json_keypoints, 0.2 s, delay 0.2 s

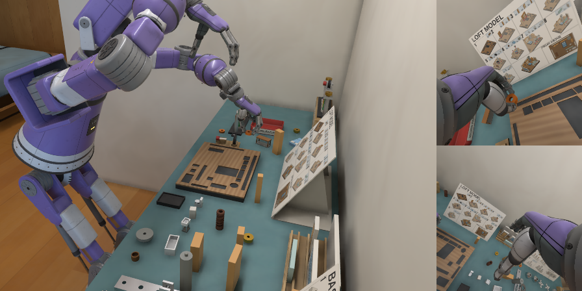R 462 -26 1304, 0 0 -100, 100 0 0, 96, tips 15 -12 123, 21 106 124, 4 106 125, -13 107 122. L 532 297 948, 0 0 -100, -99 -13 0, 18, tips 14 -31 124, 24 -65 125, 5 -63 125, -11 -44 55. Base. Camera 721 -963 1552, -21 86 -47, 96 27 6
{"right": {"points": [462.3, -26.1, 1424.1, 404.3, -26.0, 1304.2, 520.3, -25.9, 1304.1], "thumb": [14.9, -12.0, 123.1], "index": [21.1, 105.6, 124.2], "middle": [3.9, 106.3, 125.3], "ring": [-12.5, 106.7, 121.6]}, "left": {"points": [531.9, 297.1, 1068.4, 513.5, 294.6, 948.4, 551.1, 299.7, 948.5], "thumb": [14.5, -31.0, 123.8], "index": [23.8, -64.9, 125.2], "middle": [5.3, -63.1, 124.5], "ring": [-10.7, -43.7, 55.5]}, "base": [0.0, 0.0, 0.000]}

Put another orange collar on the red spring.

{"right": {"points": [461.9, -26.0, 1424.0, 403.9, -25.9, 1304.0, 519.9, -25.9, 1304.0]}, "left": {"points": [503.2, 412.4, 1065.4, 491.9, 410.0, 945.4, 514.4, 414.3, 945.4], "thumb": [17.6, -54.1, 115.4], "index": [21.6, -50.7, 120.3], "middle": [5.8, -53.8, 120.5], "ring": [-10.3, -43.0, 55.8]}, "base": [0.0, 0.1, 0.000]}
